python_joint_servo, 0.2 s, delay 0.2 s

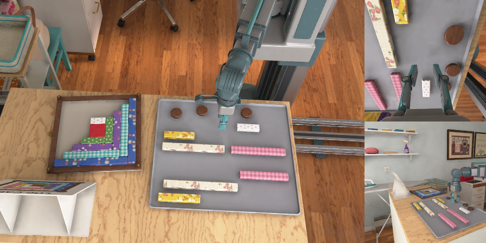R joints -71 89 33 35 0 -89 71, 222 500 55, 1 0 -100, 1 -100 0, 37. Torso joints 660. Camera 373 1256 1220, -1 -54 -84, -100 -3 3
arm.servo_j([-1.243, 1.557, 0.033, 0.035, -0.008, -1.553, 1.232])
arm.gripper.move(0.037)
torso.move(0.660)

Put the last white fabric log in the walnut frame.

arm.servo_j([-1.418, 1.552, 0.022, 0.023, 0.004, -1.550, 1.422])
